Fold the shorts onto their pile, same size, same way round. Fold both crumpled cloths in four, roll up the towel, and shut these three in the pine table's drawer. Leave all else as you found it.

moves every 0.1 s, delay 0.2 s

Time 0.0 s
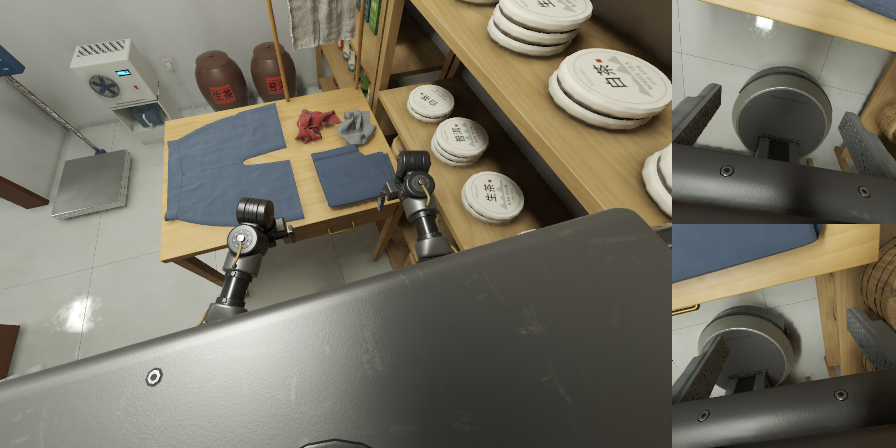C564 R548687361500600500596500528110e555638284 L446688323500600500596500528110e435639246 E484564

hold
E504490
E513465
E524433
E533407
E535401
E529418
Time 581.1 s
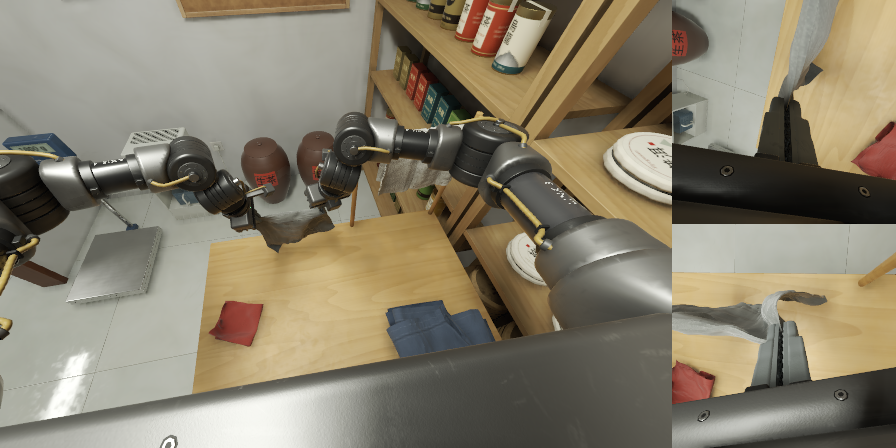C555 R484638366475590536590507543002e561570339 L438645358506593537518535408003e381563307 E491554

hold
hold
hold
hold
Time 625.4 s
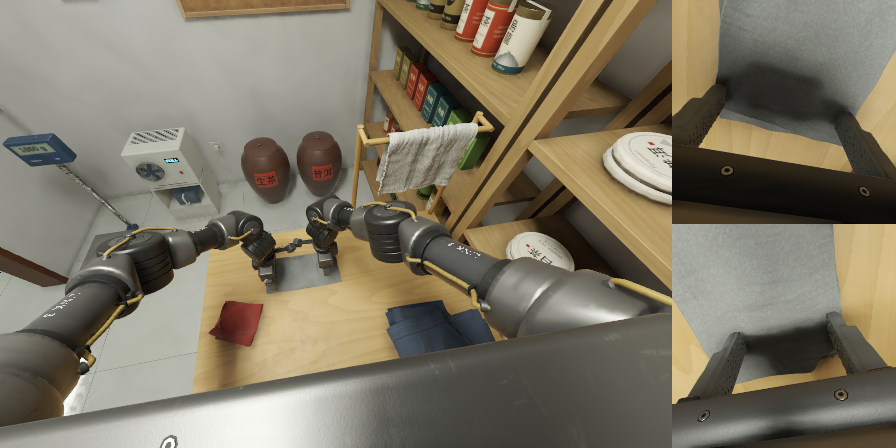C555 R485705352500600501483499599076e523601318 L440704341498600505517505402103e404603301 E491554

R501479500501500501496 L500481500500499499482
R502476499502500501500 L501479500500495499500
R505475500503500502496 L503479500499491499479
R511477498504500503500 L506481500499486500500
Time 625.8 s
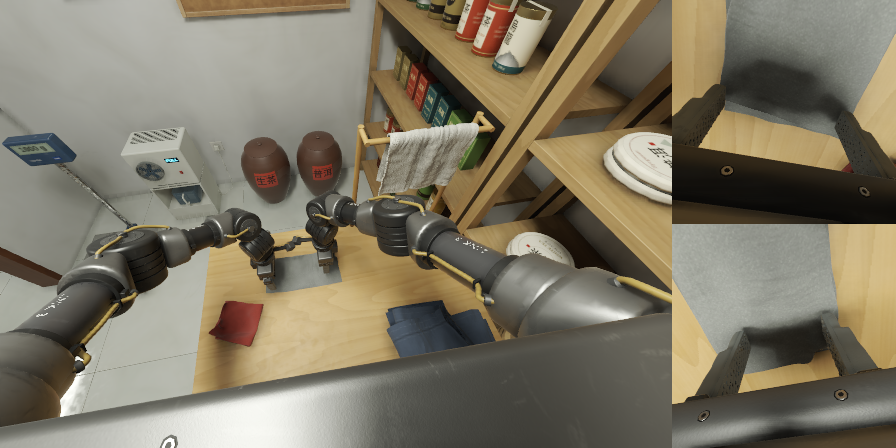C555 R485700352500600502483498599067e529599322 L440700341499600506517506402098e401601301 E491554

R519479496506500504496 L509483500498484500492
R527480494506500504500e555495512 L513484500498482499500
R533481493506500504496 L516485501498482499492
R536483492506500504500 L518487501499481499500
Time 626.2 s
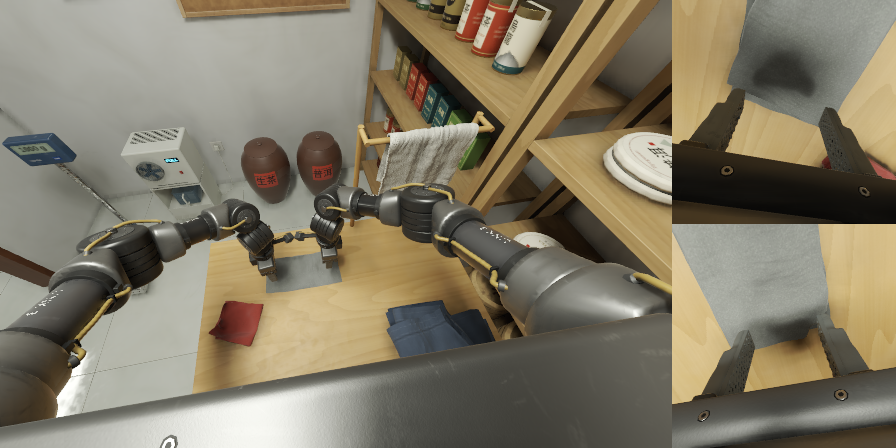C555 R490691351496600509484491598059e549597328 L442692341499600504535504407069e401599302 E491554

R536486491506500504496 L519489501499481499492
R535487491506499504500 L519492501499481499500e515495508
R533488493506499504500 L519494502498481499497e516491510
R529490494506500503500 L519496502499482499500e517490511
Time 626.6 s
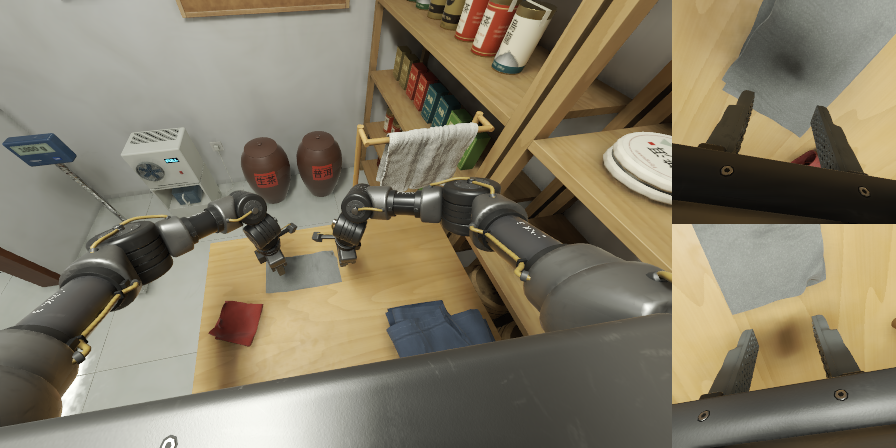C555 R501685349491598516484483597051e565595330 L448688341500600502555502416053e404599304 E491554

R526492496506500502500 L519498502499482499500e517493509
R523492497506500502500 L519499502500482500500
R521492498506500501500 L518500503500481500500
R520492498506500501500 L520500503500481500500
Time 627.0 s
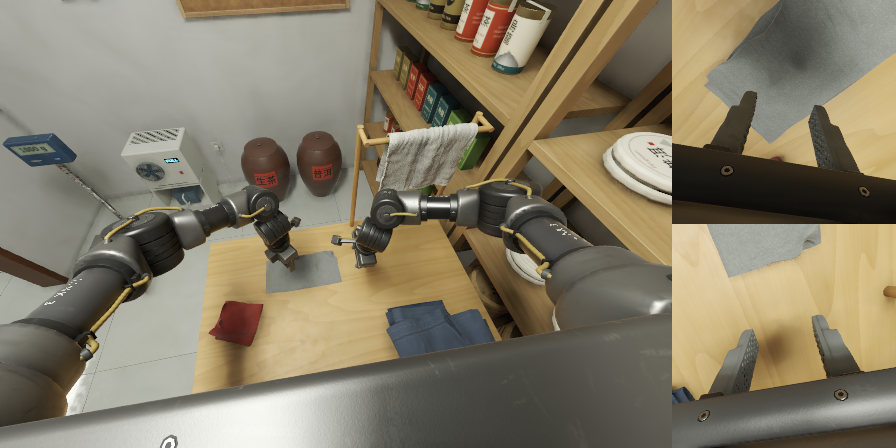C555 R513681346487596524485474595051e581594327 L455686342500600501573500432050e410596307 E491554

R520492498506500501500 L521500503500482500497
R520493498506501501500 L522501503500482500497
R519493499506501501500 L522501503500482500500
R518494499506500501500 L523502503500481500500
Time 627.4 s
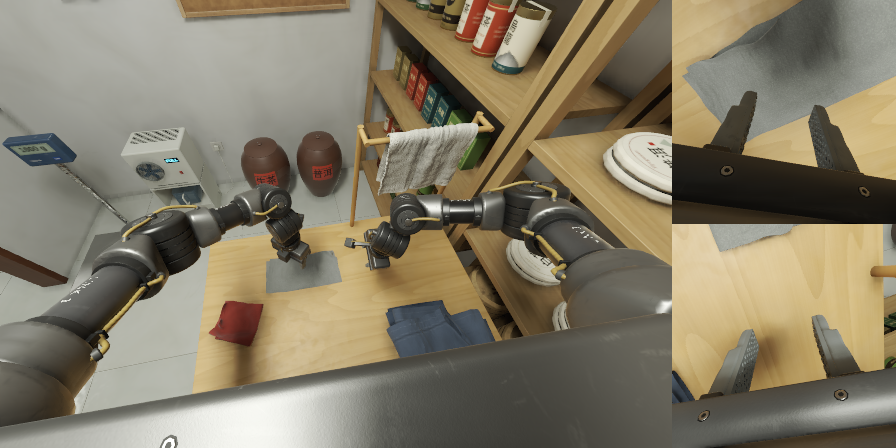C555 R522677346485593533485465593051e594593324 L464686344500600501589500455050e420597308 E491554

R517494499506500501500 L523502503500481500500
R516496499506500501500 L524503503500481499500
R515496500506500501500e522497489 L524503504500482500500
R514498500505500501500e519497490 L522503504500484500500
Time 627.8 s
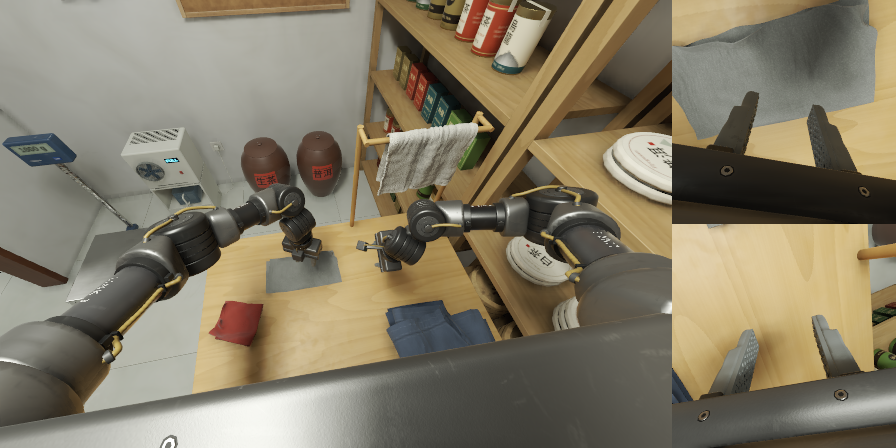C555 R528675345484591539486459590051e601592321 L471687345500600500597500475047e427598308 E491554

R511498500504500501500 L520502503500487500500
R507499501504500501500 L514502502501490500500
R504499501 L509502502501493500500
L504501501
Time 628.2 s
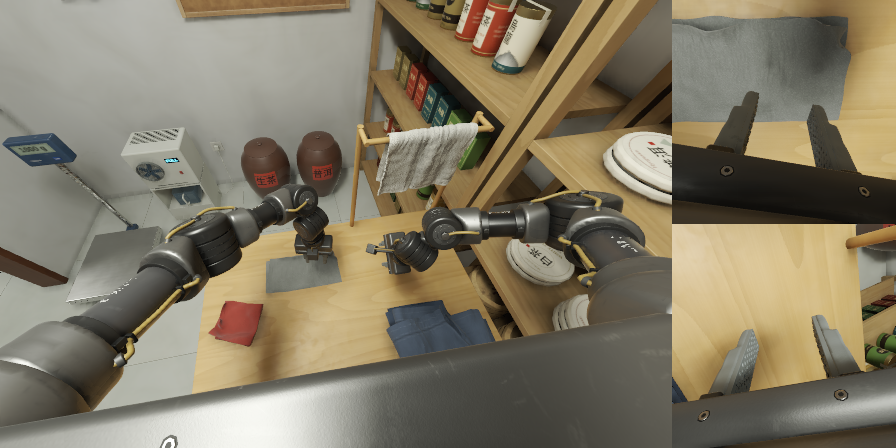C555 R533674345483588545487453587051e608591317 L480688346500600500600500497047e437598308 E491554

hold
hold
L500500500
hold
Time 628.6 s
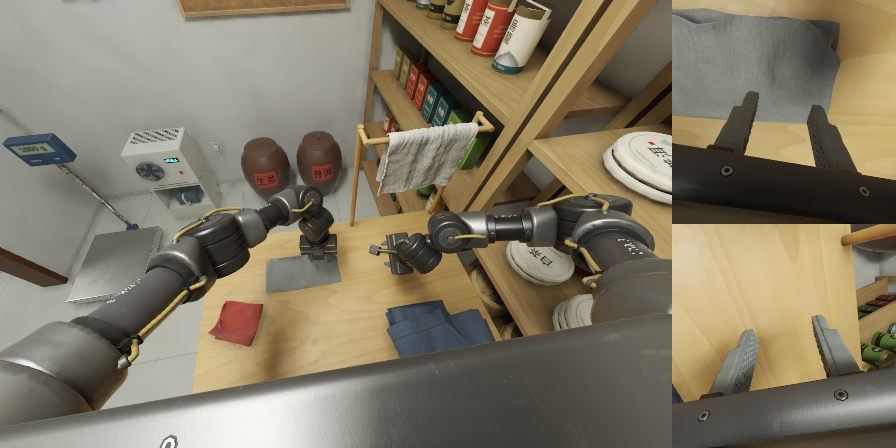C555 R535674345483587547487451586051e610591315 L482688347500600501600500503047e440598308 E491554

hold
Le501507495
L500500500e501513491
Le501517489
Le500517489
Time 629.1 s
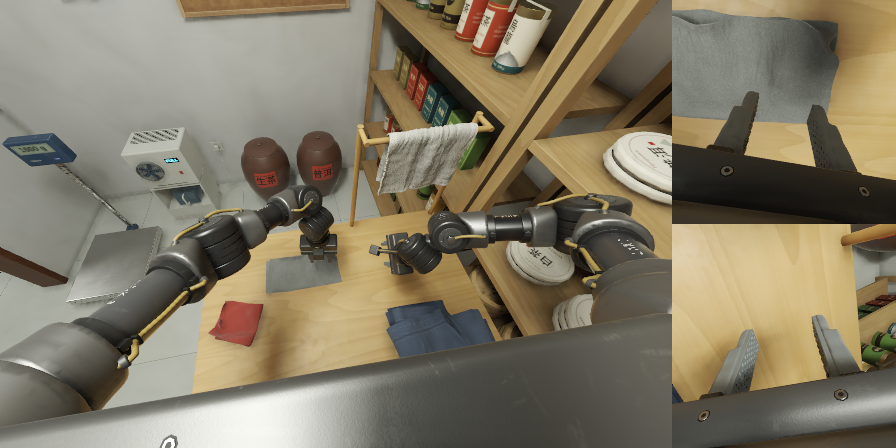C555 R535674345483587547487451586051e610591315 L482688347500600501600500503047e440601306 E491554

Le501516489
Le502516488
Le502517487
Le503518486
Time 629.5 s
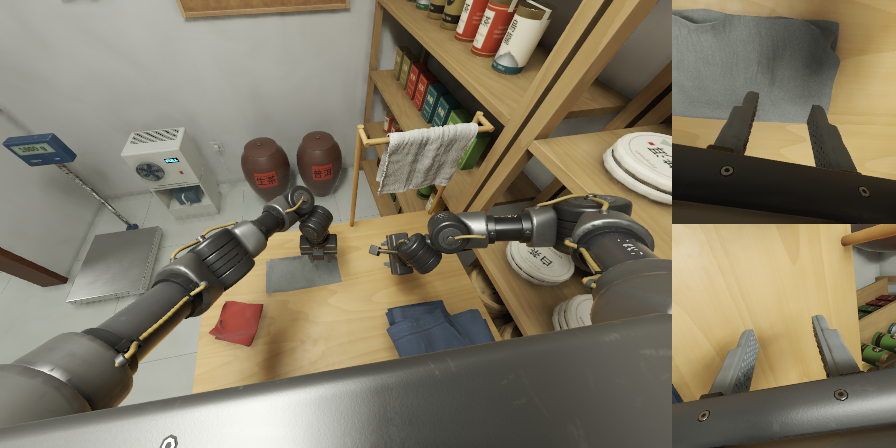C555 R535674345483587547487451586051e610591315 L482688347500600501600500503047e440607302 E491554

Le504518485
Le505517484
Le505518483
L501501500500499500500e505515484
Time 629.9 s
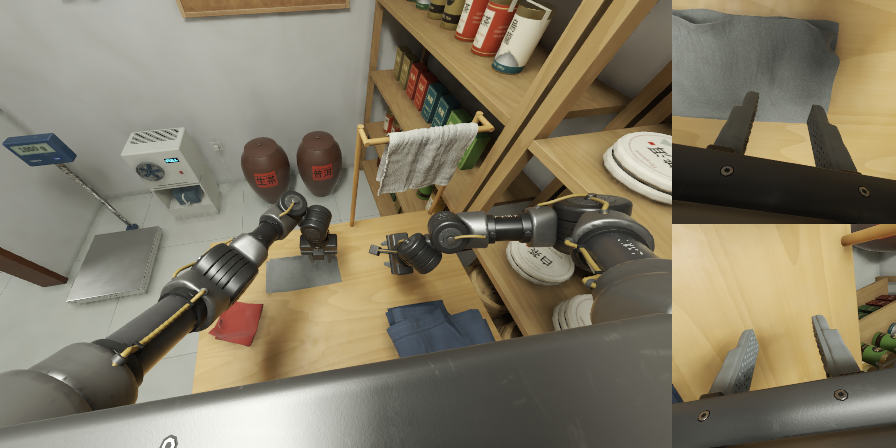C555 R535674345483587547487451586051e610591315 L482688347500600501600500503047e442613297 E491554

L502503501e504509490
L504505502500498500500e503502497
L506509502500497500500
L508513503500495500500
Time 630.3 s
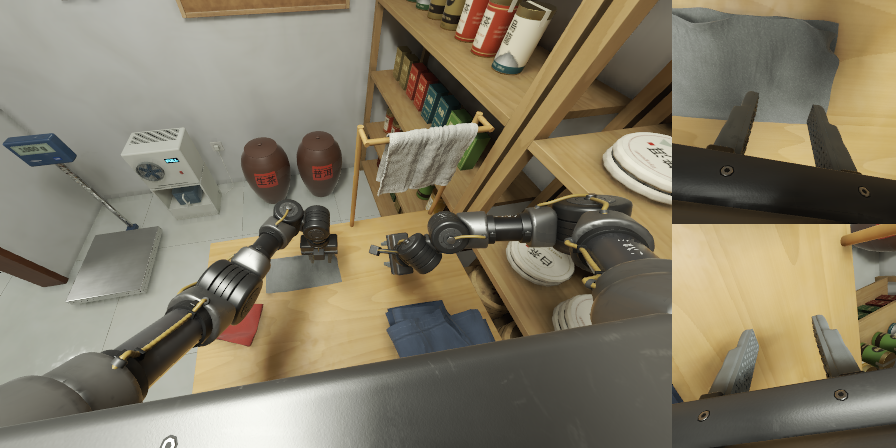C555 R535674346483587547487451586051e610591315 L483689347500600500600500504047e443617293 E491554

L509517503500493500500
L508519503500493500500
L506520502500494500500
L503520501500496500500
